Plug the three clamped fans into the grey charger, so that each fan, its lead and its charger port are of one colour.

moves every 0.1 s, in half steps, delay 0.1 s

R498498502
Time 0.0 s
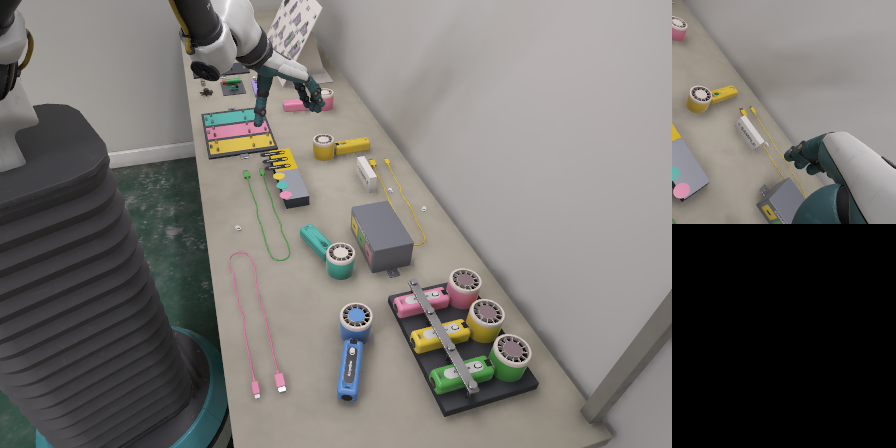C541 R479605452500600500578500562096t515488623i521606624m504606625r487607622l472604602e447501378

Rm500498500
Ri498500500m500481499r500489501l500498501
Ri496500500m500456485r500458494l502476507
Ri495500500m502444462r502436467l506446496
R496496500m502457456r503448447l507438468
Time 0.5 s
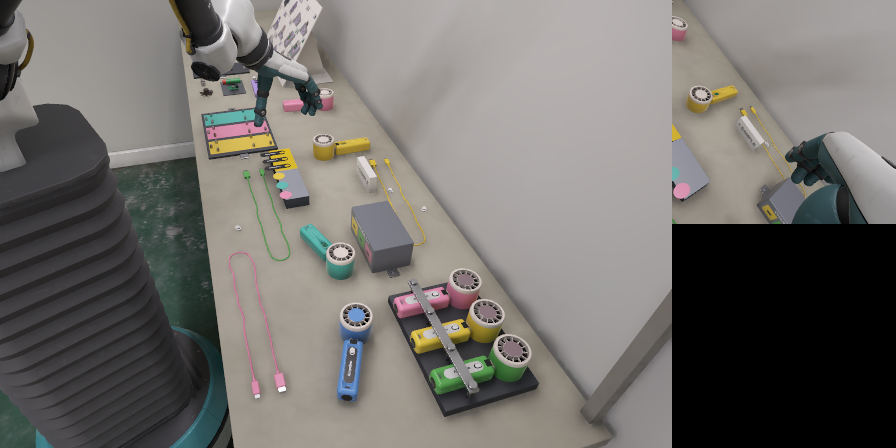C541 R479605452500600500578500562076t515488623i517605624m505553601r488551604l476564606e447501378

Ri498500500m502481468r502475456l504461454
Rr501496478l502488462
Rm500499494
Rm500500495r500501495l501500494
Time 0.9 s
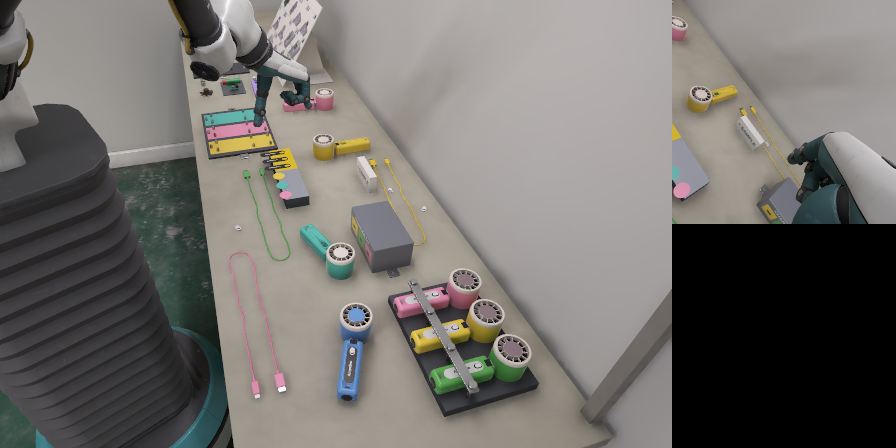C541 R479605451500600500578500562072t515488623i516605624m506544578r490539571l479539562e447501378

hold
R500496502r500500498
R504494500502502498500r500500499
R506492498504504498500
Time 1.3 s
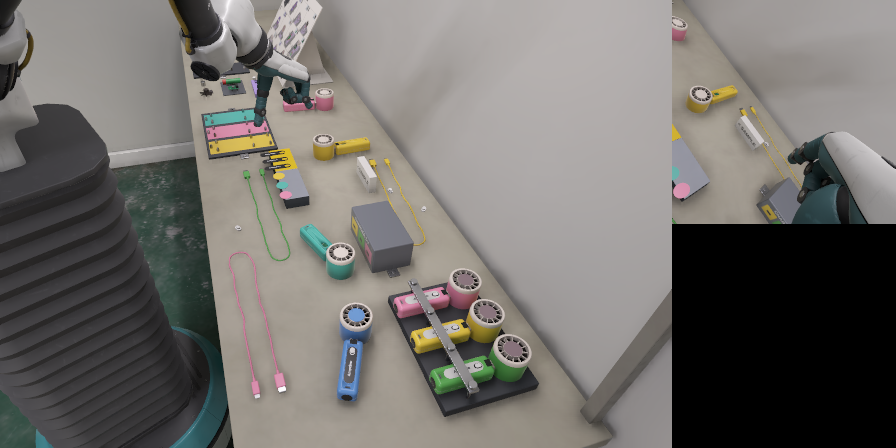C541 R480604452500600501579499562072t515488623i516605624m506544574r490540567l479539560e447501378

R510490496506506498500
R514488494506506496500
R518486492506508496500
R520484490508508496500
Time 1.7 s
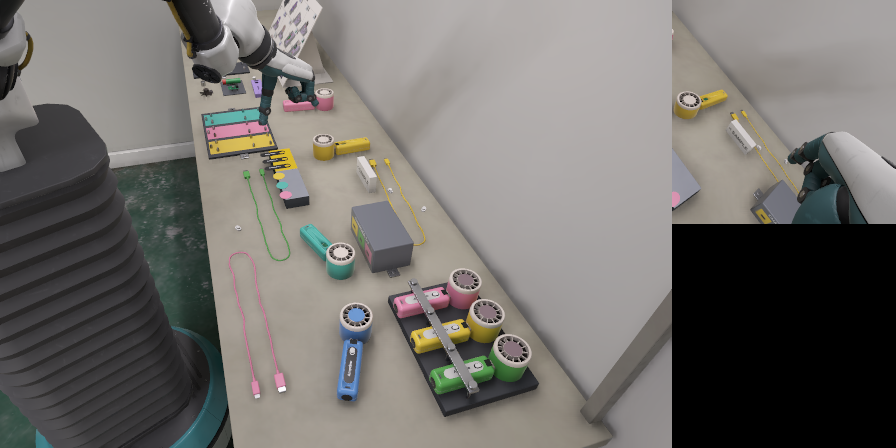C541 R484602450503600506582495557072t515488623i516605624m506544574r490540567l479539560e447504373

R524482488510510496500
R526482486512512494500
R530480485512514494500
R532482481512516494500
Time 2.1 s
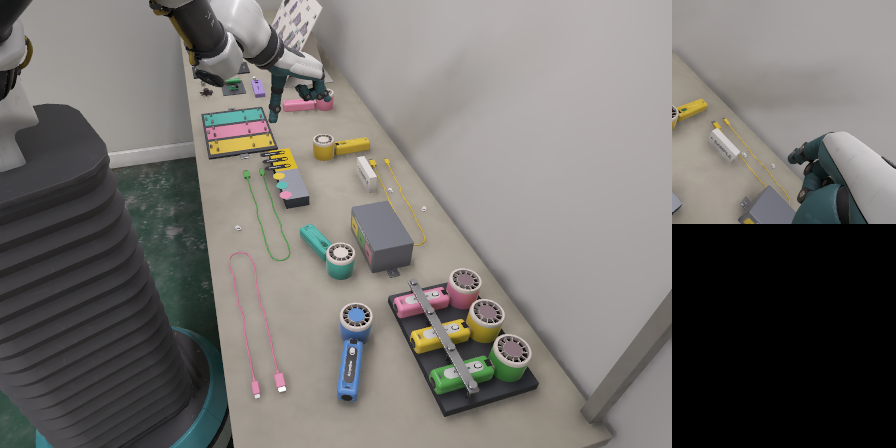C541 R489599447506599513586488550072t515488623i516605624m506544574r490540567l479539560e448509364

R532482477514518494500
R532482475516518494500
R535482471516520494500
R537486467516520496500
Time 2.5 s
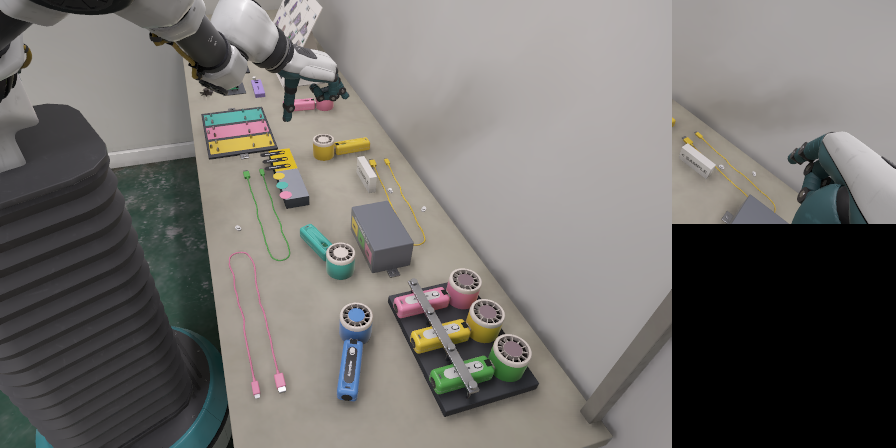C541 R497596442512597522591480537072t515488623i516605624m506544574r490540567l479539560e448518352

R537488465516522496500
R537492463516524496500
R533496461516524496500
R531500459516526498500
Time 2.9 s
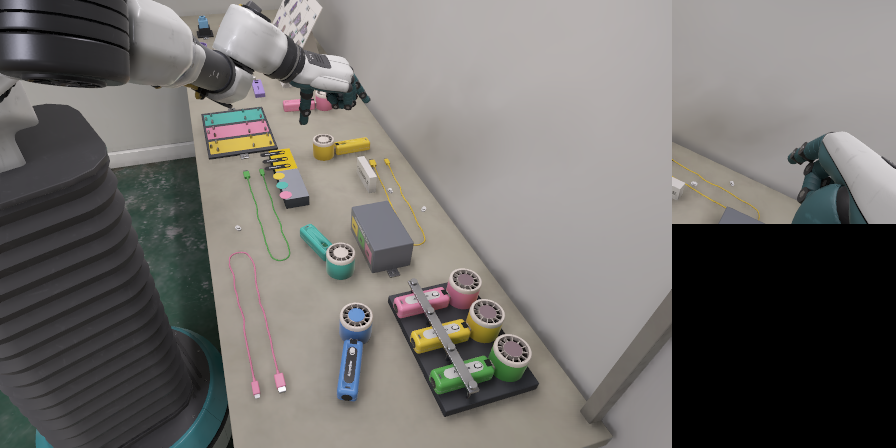C541 R505594434519593531595475519072t515488623i516605624m506544574r490540567l479539560e447532341

R529506456518528500500
R529510454518528500500
R525516454518528502500
R521520456516528504500
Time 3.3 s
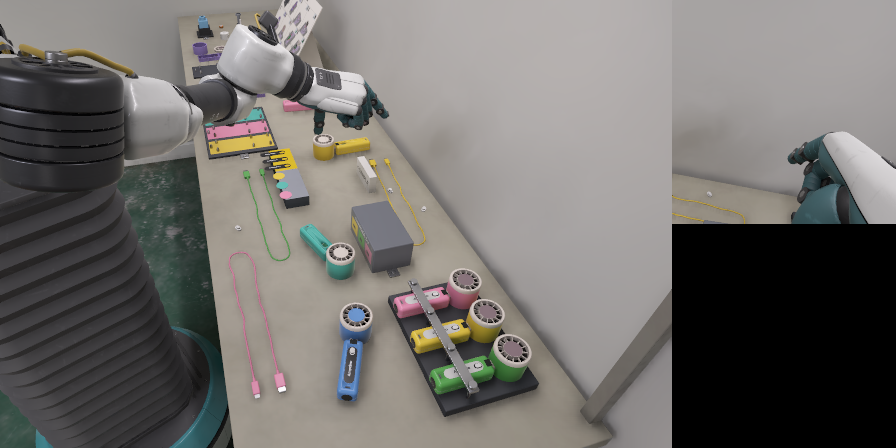C541 R512597424525589539597475496072t515488623i516605624m506544574r490540567l479539560e444551332

R515524462518528504500
R513520468520528504500
R510512478522526504500
R508498490526524502500e478606512
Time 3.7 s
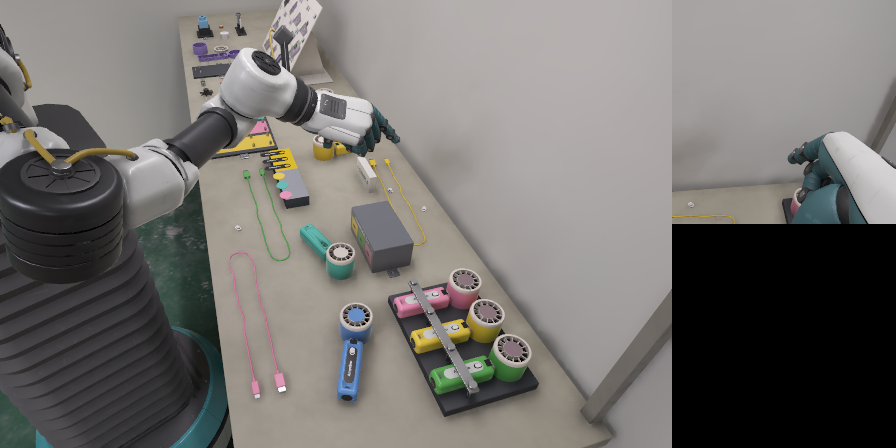C541 R515601417530584546595480474072t515488623i516605624m506544574r490540567l479539560e439571330

R508484504530522501500e478612524
R506474516534520501500e483608538
R504468524534518501500
R501466530534516501500
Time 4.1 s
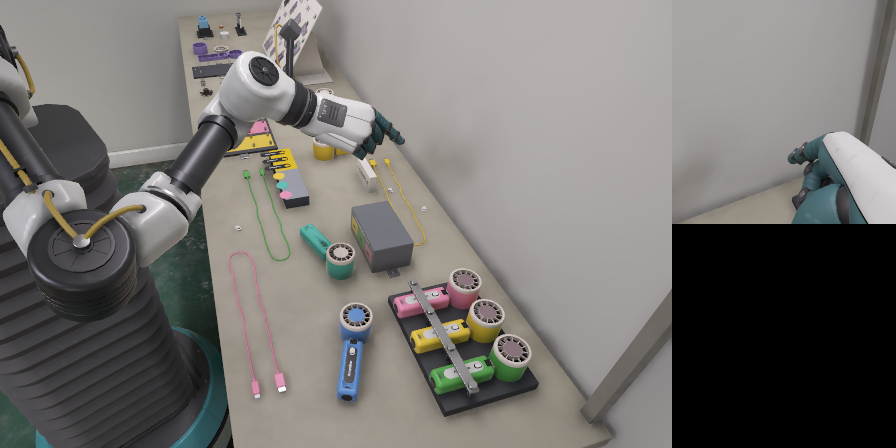C541 R516596419537572559590490457072t515488623i516605624m506544574r490540567l479539560e436593337

R499468534534514503500
R497468538534512503500
R495466542532510503500
R493468542530508505500
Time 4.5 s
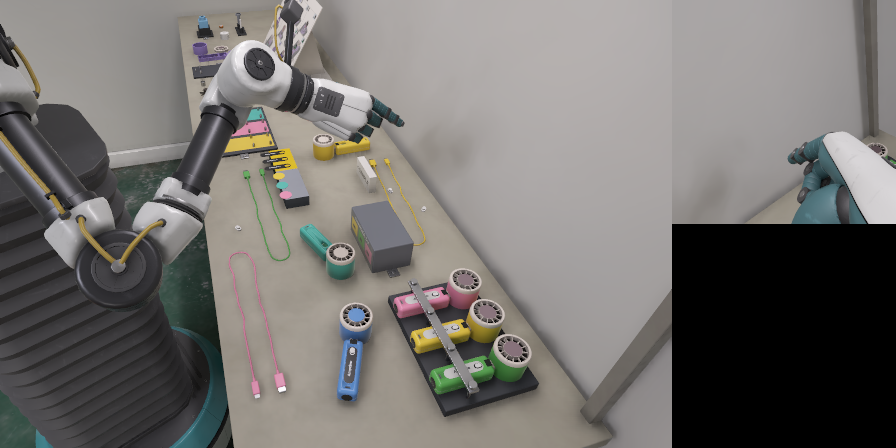C541 R516588428542555573585505448072t515488623i516605624m506544574r490540567l479539560e435610353

R493472542528508506500
R493480538522508506500
R498500528510508508500
R504528514494512512500
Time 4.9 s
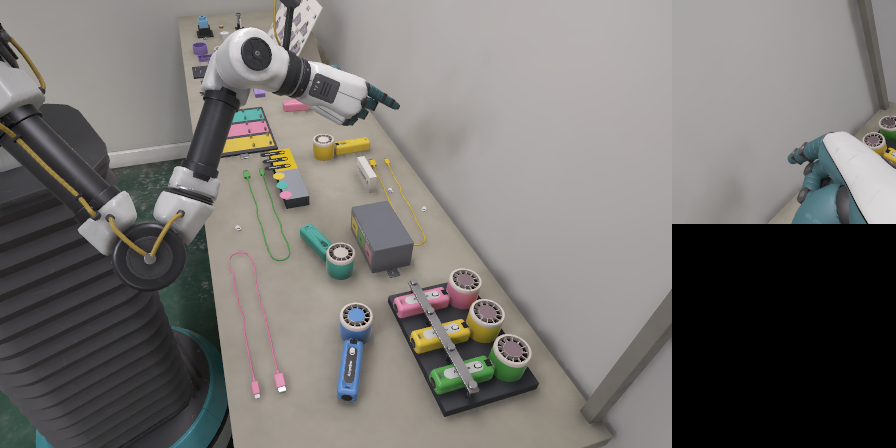C541 R516586434543547577582515445072t515488623i516605624m506544574r490540567l479539560e435618371

R506564496476514516500
R502596480460512521500
R495612466452510525500
R487610460450508527500
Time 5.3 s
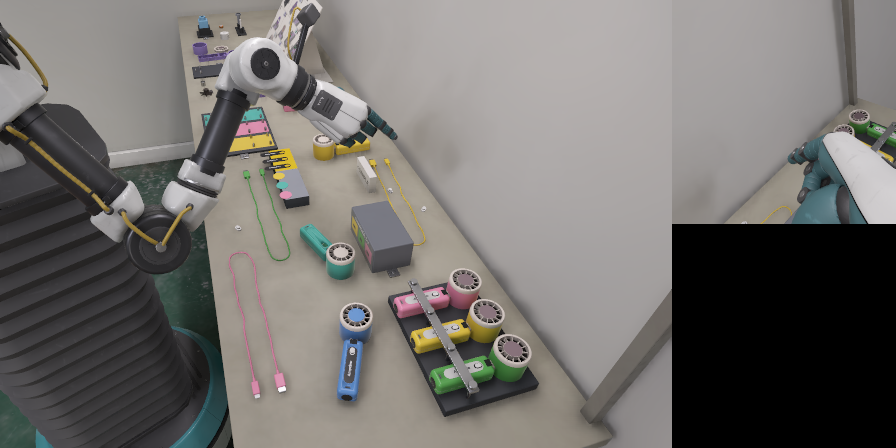C541 R516605430540570559575512435072t515488623i516605624m506544574r490540567l479539560e431625384

R479602460450506527500
R473590464454504527500
R469580467460502527500
R468566471466500523500
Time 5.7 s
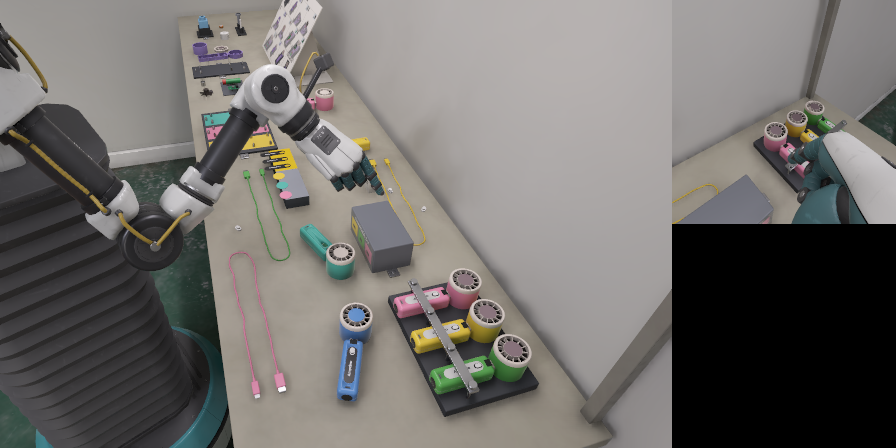C541 R511626421525592531571504430072t515488623i516605624m506544574r490540567l479539560e425628389

R468554473470498521500
R470544477474498520500
R474534482478500518500
R480526488484500512500
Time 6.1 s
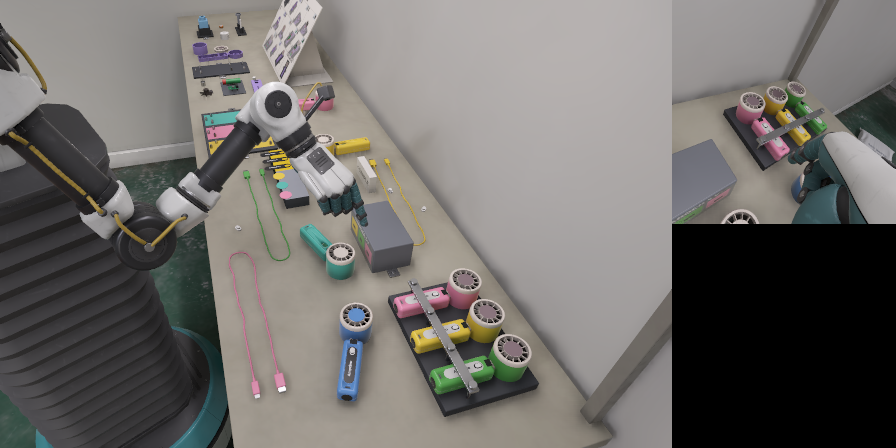C541 R505637415511599513572501430072t515488623i516605624m506544574r490540567l479539560e421630392

R484516492490500508500
R490508496494500506500
R494500500
hold
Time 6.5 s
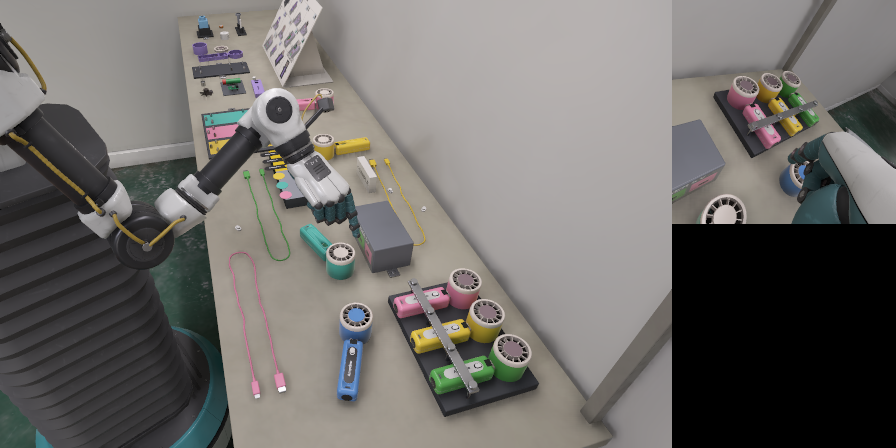C541 R503639414507599507572500430072t515488623i516605624m506544574r490540567l479539560e420631393

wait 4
R498494502
R496494502
R496494502
hold
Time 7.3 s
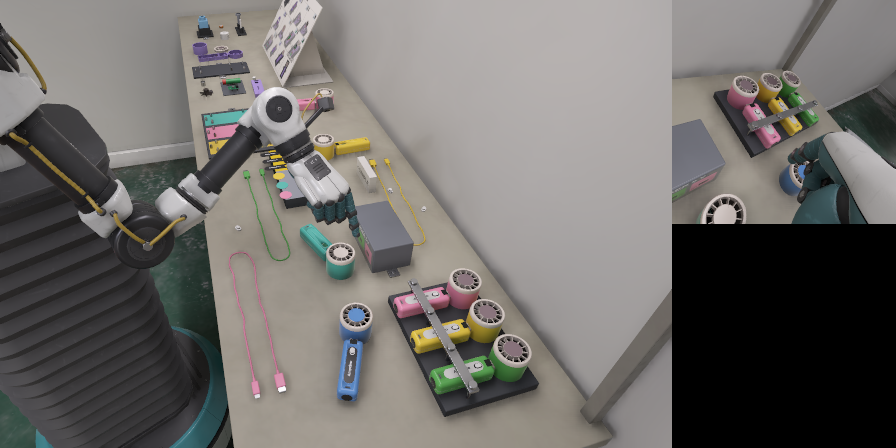C541 R502639414507599508572500430072t515488623i516605624m506544574r490540567l479539560e420631393

hold
R498510500t500509501i499491501
R498524500498498500500t500512501i499489501
R498532500t500508501i500492501
R498528502t500505500i500495500
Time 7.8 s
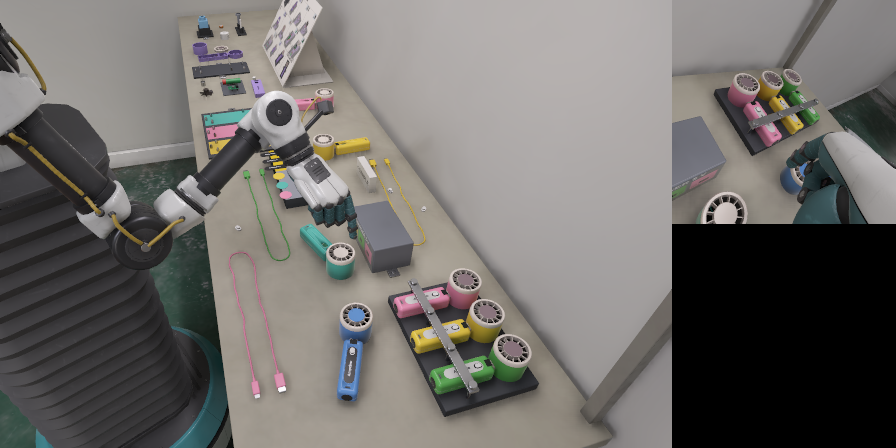C541 R502643414507600507572500431056t515498624i515595625m506544574r490540567l479539560e418631392

R498518500t500505501i500494501r500500499
Rt500501500i500499500
Rt500501500i500501500
R498496502i500502500
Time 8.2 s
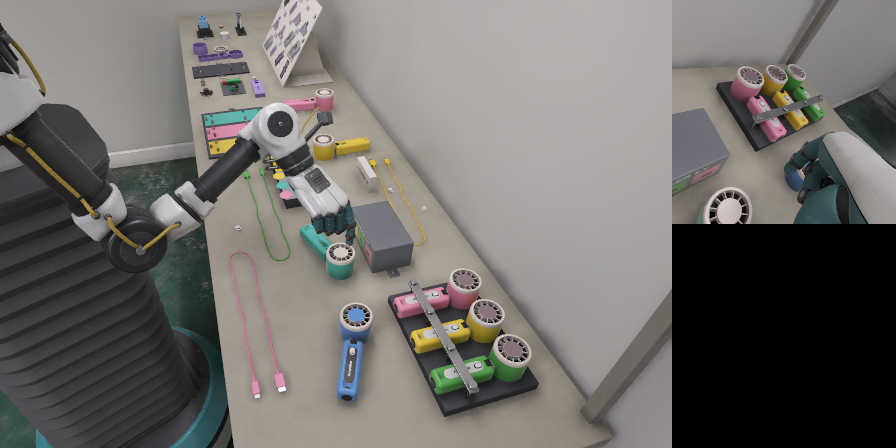C541 R502646414507600507572500431052t515501625i515592626m506544574r490540566l479539560e417632392

hold
R500500504
R502506506
R506520510
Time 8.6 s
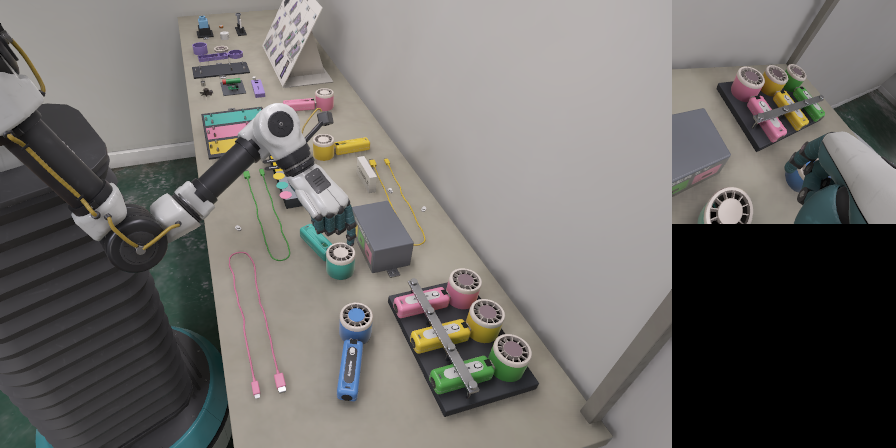C541 R503647414507600507572500431053t515501625i515593626m506544574r490540566l479539560e417632392

R510536514
R514548520
R516552522
R514550518
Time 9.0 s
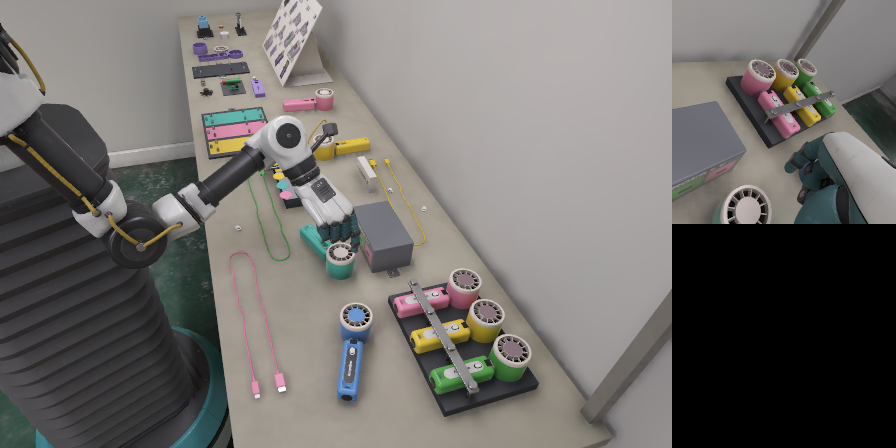C541 R506656418507600507572500431053t515501625i515593626m506544574r490540566l479539560e416632396

R506544510
R502536504
R498530500
R498520500
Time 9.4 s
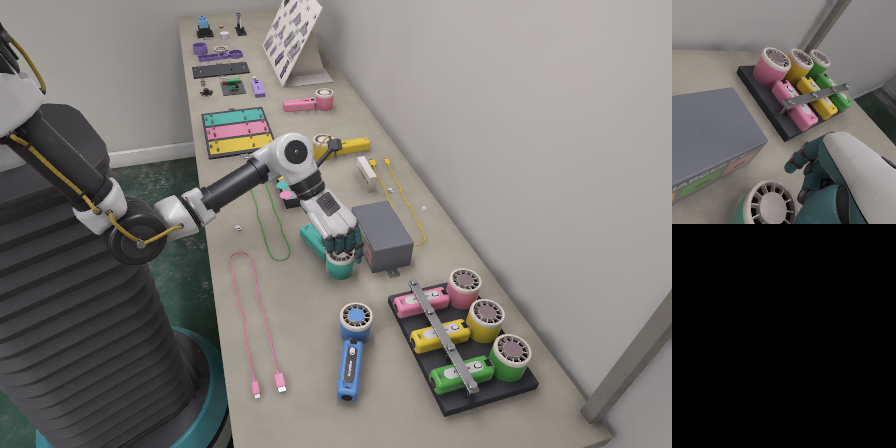C541 R507665419507600507572500431053t515501625i515593626m506544574r490540566l479539560e415633397

R496514500
R498506502
hold
hold
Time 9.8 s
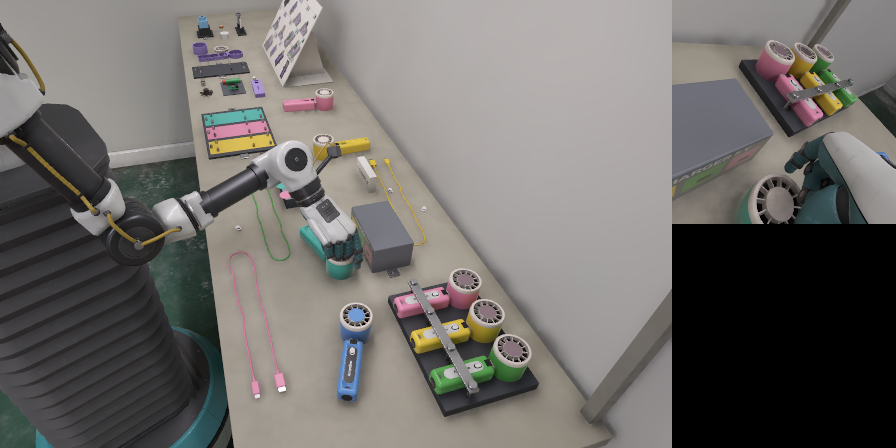C541 R507668419507600507572500431051t515501624i515592626m506544574r490540566l479539560e414633397

hold
Rt500503499i500496499
Rt500504497
R498496500t500505495i500496496
Rt500505493i500495492
Rt500504494i500496492
Rt500505491i500496492
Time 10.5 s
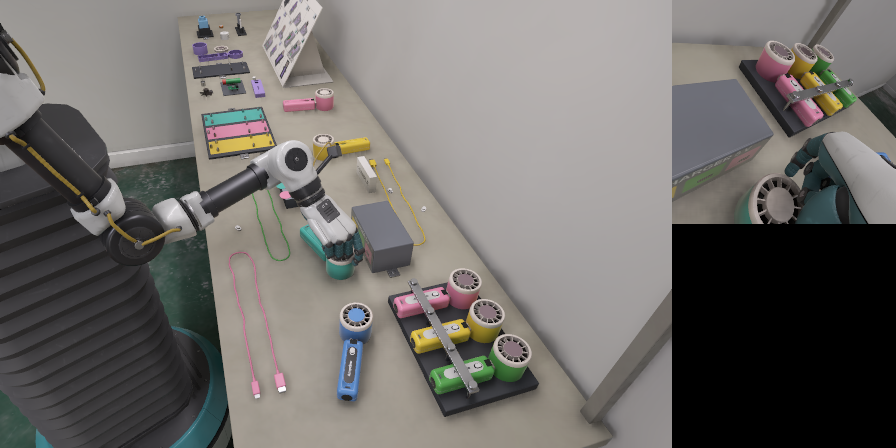C541 R507667419507600507572500431041t515508617i515585618m506544574r490540566l479539560e414633397

Rt500506491i500496492
Rt500506492i500495493
Rt501505495i501495494
Rt499499501i501495497
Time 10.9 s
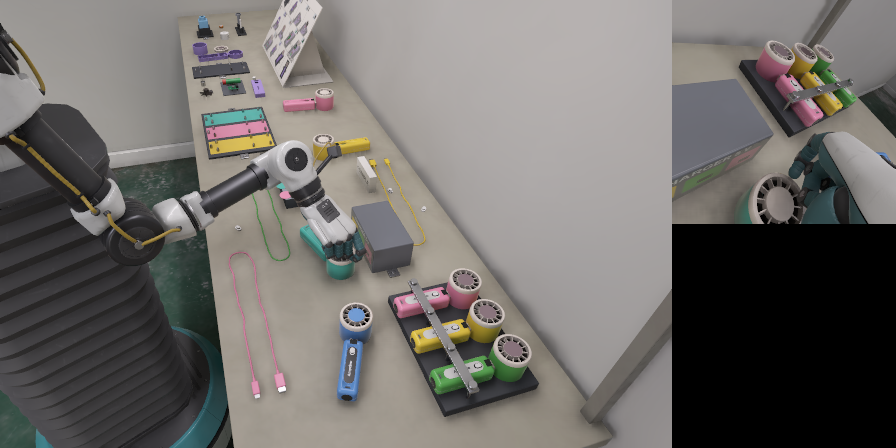C541 R507668419507600507572500431031t516515608i516579609m506544574r490540566l479539560e414633397

Ri501496498
Rt499497502i501495500
Ri501495500
Ri500495500
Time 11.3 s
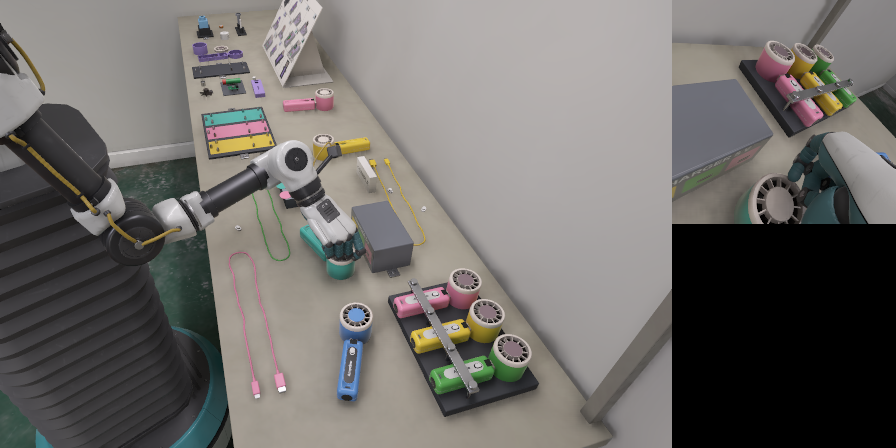C541 R507667419507600507572500431030t515513610i517573608m506544574r490540566l479539560e414633397

Ri500495500
Ri500495500
Ri500495500
Ri501495500
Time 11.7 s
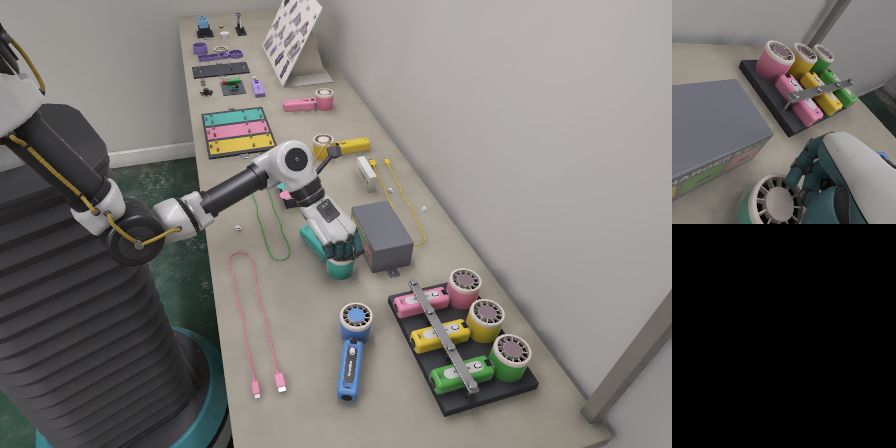C541 R507668419507600507572500431027t515513610i517567608m506544574r490540566l479539560e414633397

Ri501495500
Ri501495500
Ri500495500
Ri500495500
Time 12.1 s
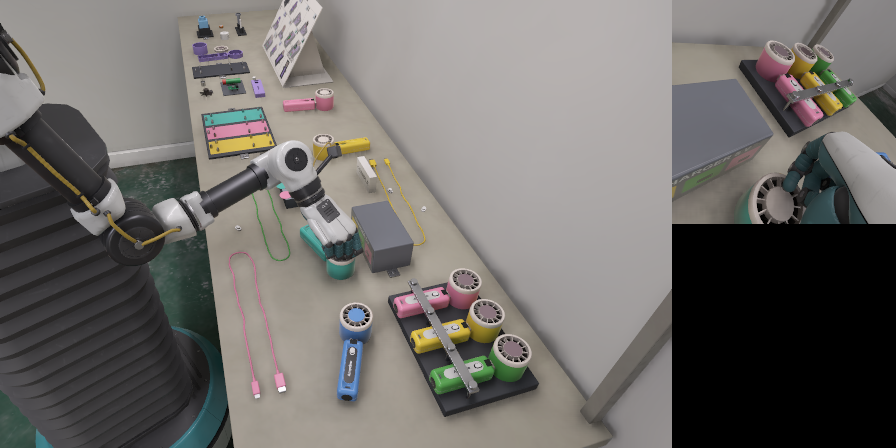C541 R507668419507600507572500431024t515513610i518561608m506544574r490540566l479539560e414633397

Ri500495500
Ri501495500
Ri501495500
Ri501495500
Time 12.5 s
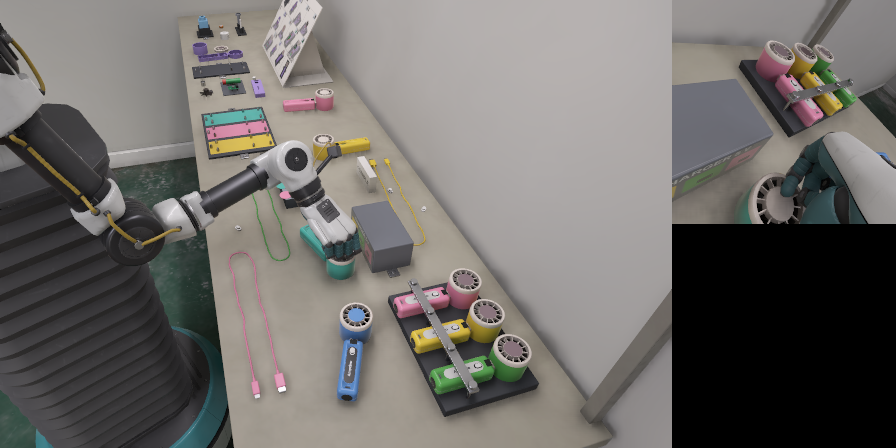C541 R507668419507600507572500431022t515513610i519556608m506543574r490540566l479539560e414633397

Rt500501499i500499499
Rt501505498i500497498m500500499r500500499l500500499
Rt501504497i500497500m501500500r500500501l500501500
Rt501504497i500497500m500500501r500500501
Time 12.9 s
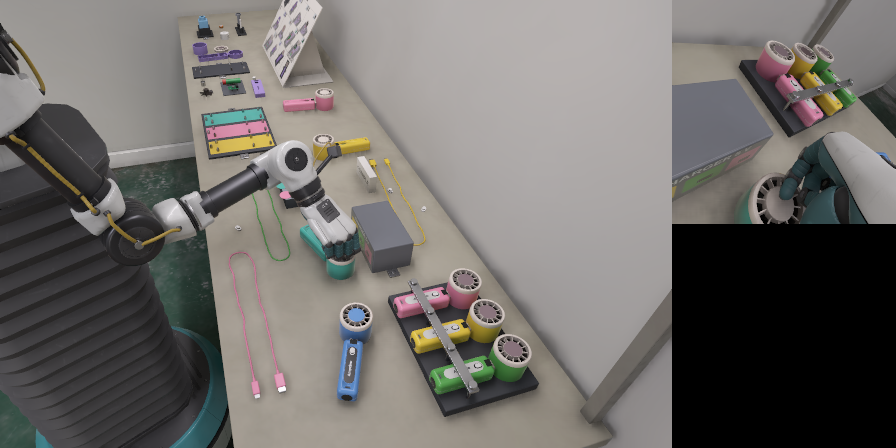C541 R507668419507600507572500431016t516517608i519552607m506543574r490540566l479539559e414633397

Rt501505498m500500501l500500501
Rt501506499
Rr500500499
Rt501505500
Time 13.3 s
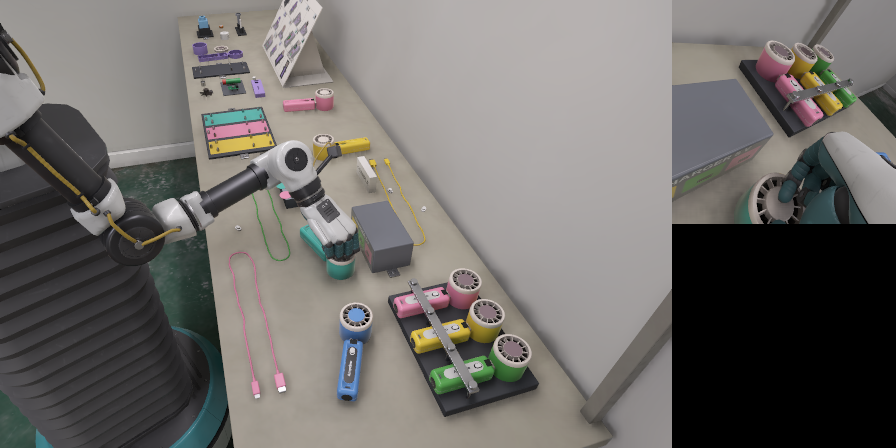C541 R507668419507600507572500431009t517523606i519551608m506543574r490540567l479539560e414633397

Rt500505500
Rt500505500
Rt500505500
Rt500505500
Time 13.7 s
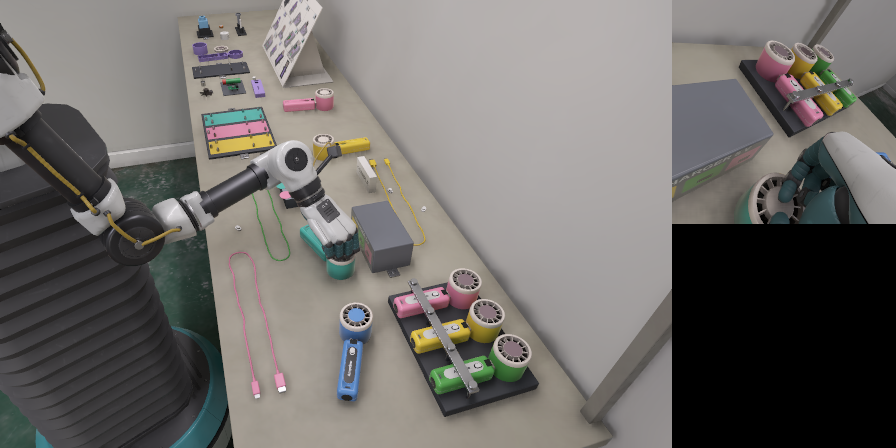C541 R507668419507600507572500431004t517529606i519551608m506543574r490540566l478539560e414633397

Rt500505500
Rt500505500
Rt500505500
Rt500505500
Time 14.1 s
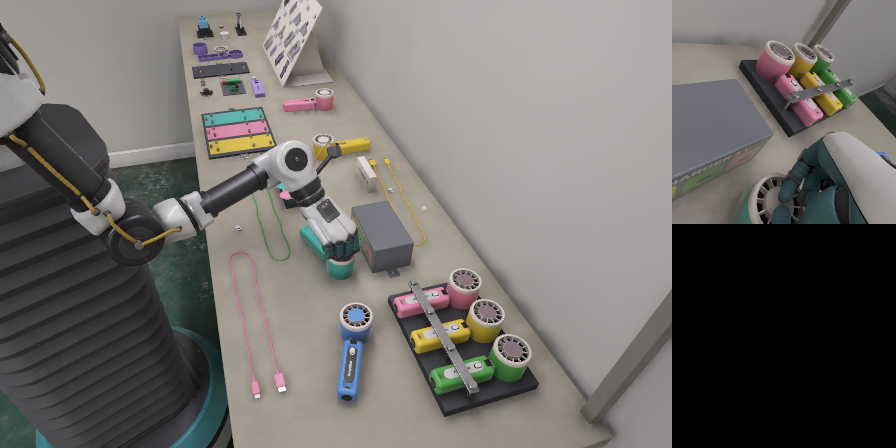C541 R507668419507600507572500431000t517535607i519551608m506543574r490540566l479539560e414633397

Rt500505500
Rt500505500
Rt500505500
Rt500501499
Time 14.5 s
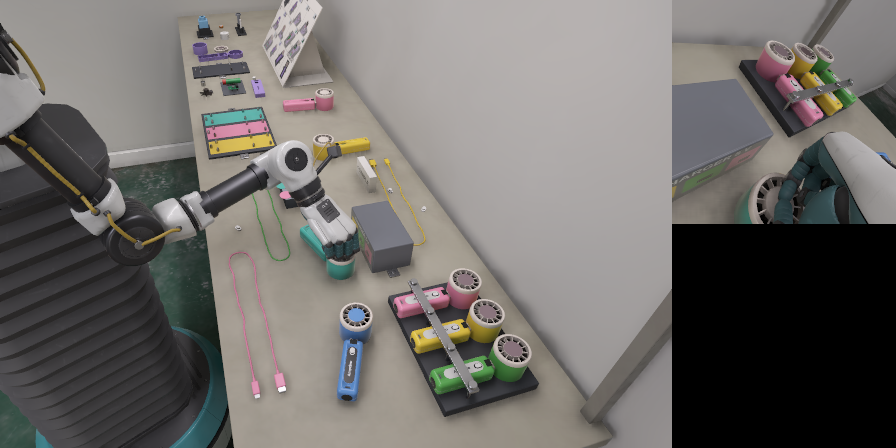C541 R507668419507600507572500431000t517540607i519552608m506543574r490540566l479539560e414633397

Rt501502498i501497498m500500498r500500498l500500498
R498496500m500500497r500500497l501500497
R498494496m500500497r500500497
R496494488m500500497r500500497l501501498
R494494478m500500497r500501498l500501498
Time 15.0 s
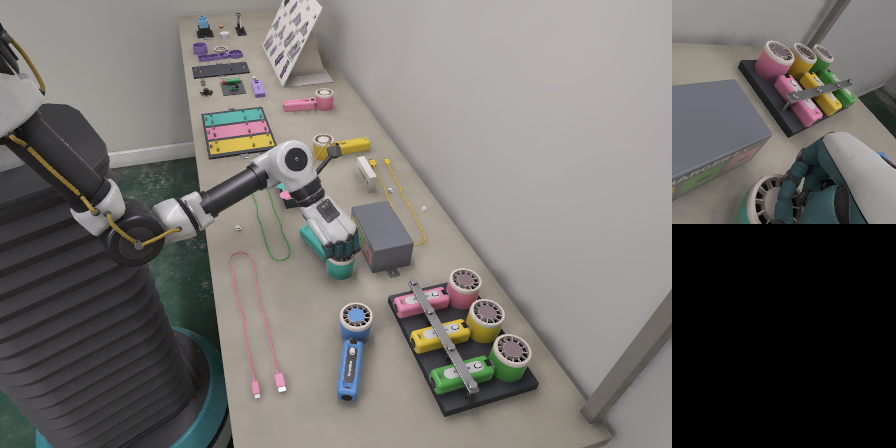C541 R507667418507600507572500431000t518540606i520551607m506543571r490540563l479539557e414633396

R493494468
R491496460m500500498r500501499
R491496456
R491498456
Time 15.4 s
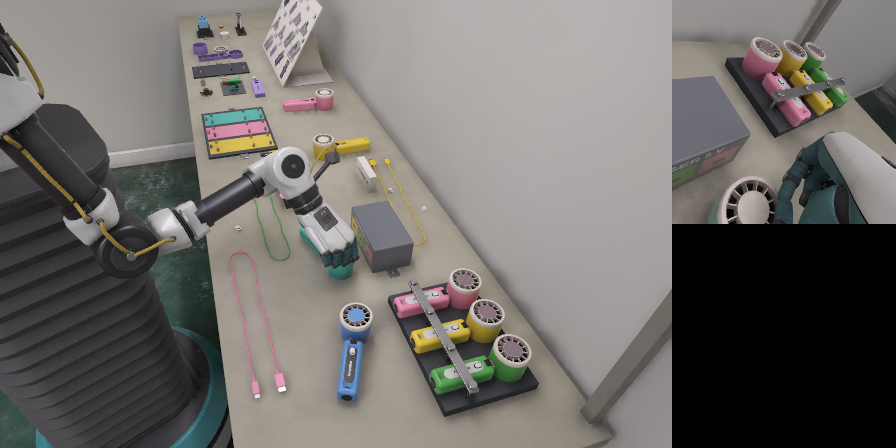C541 R506667410507600507572500431000t518540606i520551607m506543568r490541561l479540555e413633387

R491496456i500498499
R491496458
R491498462
R494500474
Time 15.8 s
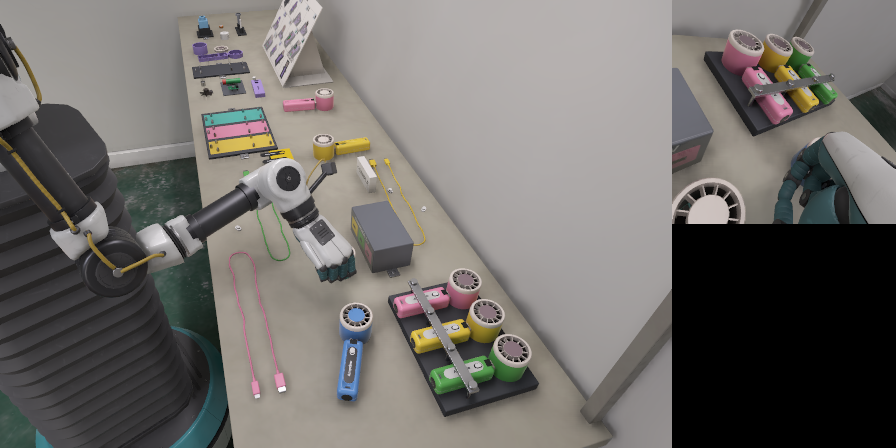C541 R504667401507600507572500431000t518540606i519551607m506543568r490541561l479540555e412632377

R496500484t500501499
hold
hold
Ri500499499
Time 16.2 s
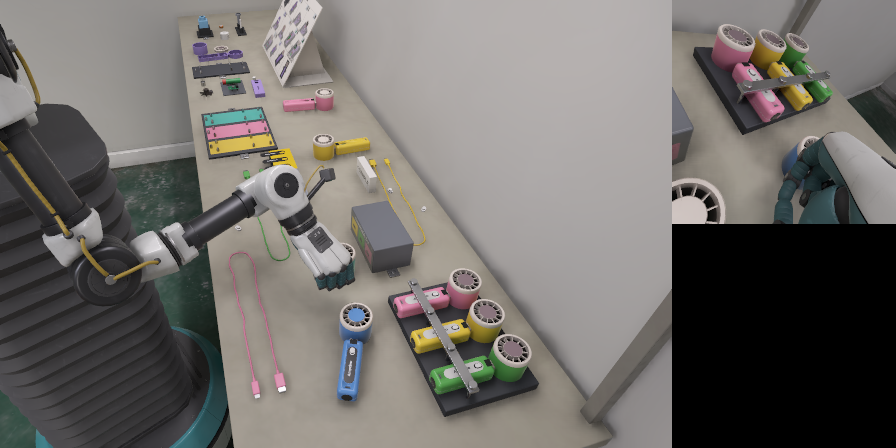C541 R504667399507600507572500431000t517539606i519551607m506543568r490541561l479540555e412632374

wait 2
Rt500499502i500501503
Rt500488511i497515513m500500502r500500502l500500501
Rt498471517i496532517m500501504r500500503l500499503
Rt500465515i496535513r500501503
Rt499473508i498528506m500500504r500500502l501499503
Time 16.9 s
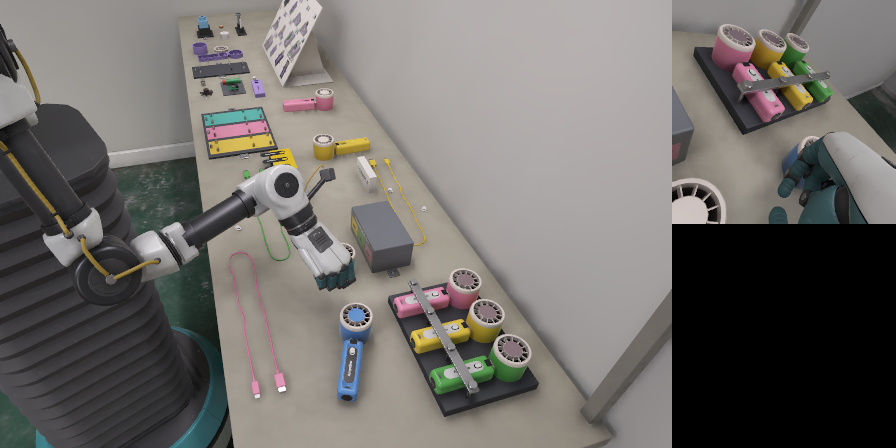C541 R504667399507600507572500431022t517521620i516573623m506544571r490541563l478539557e412632374

Rt499486502i500513501r500500502l500500502
hold
Rr500499501
Rt499500500
hold
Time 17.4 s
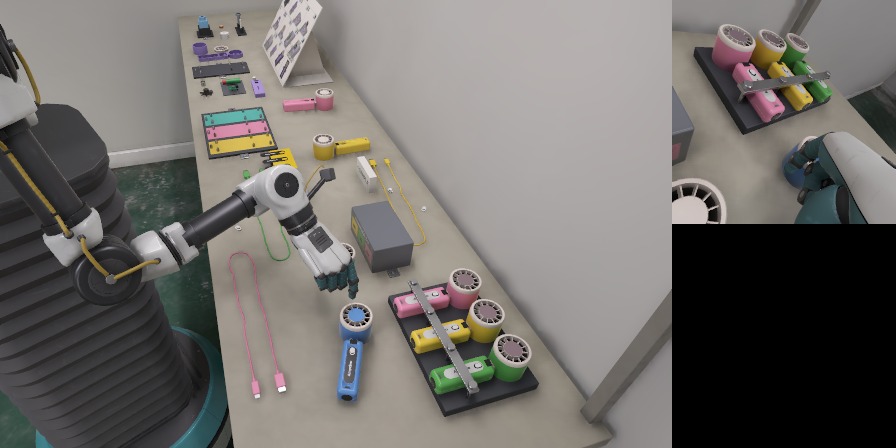C541 R504667399507600507572500431052t515501624i515592625m506543574r490540566l478539560e412632374

R498492500
R498486500
R498472500
R498458502
R500448502
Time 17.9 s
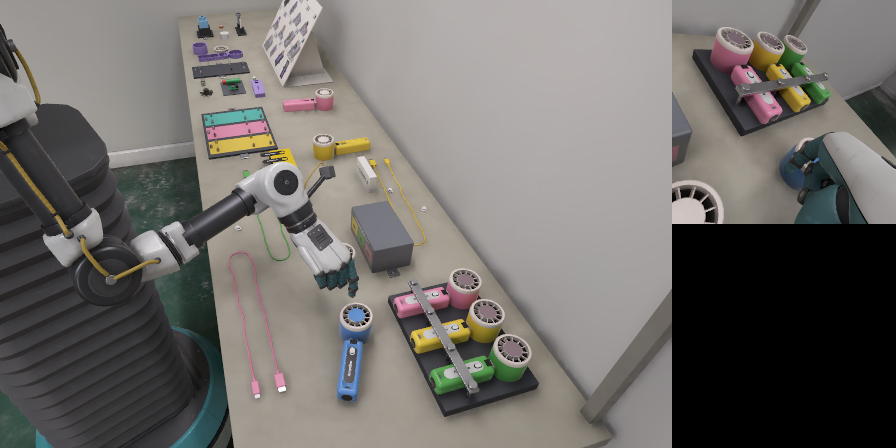C541 R504664399507600507572500431052t515501624i515592625m506543574r490540566l478539560e413631373

R500446502
R500458502
R498478502
hold
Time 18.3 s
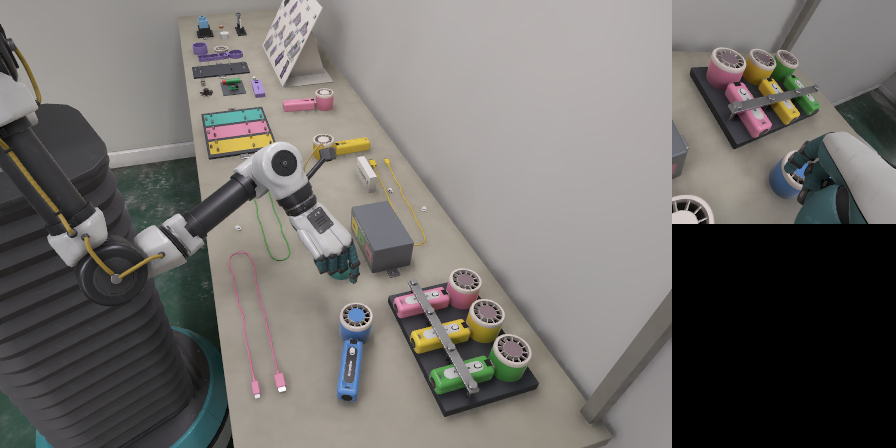C541 R504655399507600507572500431052t515501624i515592625m506543574r490540566l478539560e416630372

hold
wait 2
R500500510500496500500i500498500
R504504524500492500500t500506501i500493501l501500499
R507508544500484500500t501500500i500499500l501500500
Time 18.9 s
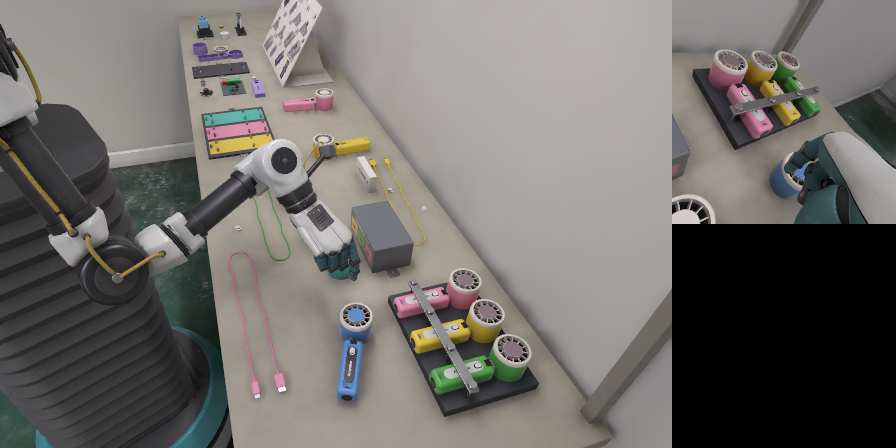C541 R504656401507600507574500433050t515502625i515590625m506543574r490540566l478539560e416631374

R511514562500478500500t500507500i500493500m500500499r500500499l500500499
R511518574500474500500t500499499i500503499m500500501r499500500l500500501
R511518574500472498500
R507524554500478498500m500500501r500500501
